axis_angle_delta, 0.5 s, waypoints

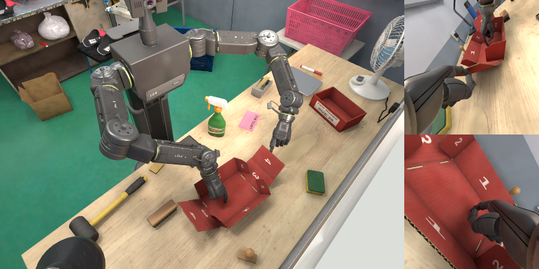R 561 -94 19, -14 -14 -98, 99 9 -15, 0, tips 28 66 79, 24 90 103, 5 34 53, -9 31 49, -19 31 46. L 576 225 85, 8 -13 -99, -52 84 -16, 0, tips 27 -65 80, 23 -93 101, 4 -34 54, -8 -32 50, -18 -32 46. Base. Camera 838 -388 919, -47 39 -79, 63 77 0

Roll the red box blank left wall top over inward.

right position: -0.5 -0.1 -1.4; rotation: -0.26 0.94 0.21 3.8; thumb: 0.0 0.0 0.1; index: 0.5 -1.1 0.2; middle: 0.0 0.0 0.1; ring: 0.0 0.0 0.0; little: 0.0 0.0 0.0
left position: 1.6 -8.8 1.2; rotation: 0.00 0.03 -1.00 5.1; thumb: 0.0 0.0 0.0; index: 0.1 0.3 0.3; middle: 0.0 0.0 0.0; ring: 0.0 0.0 0.0; little: 0.1 0.0 0.0
base: 0.0 0.0 0.0
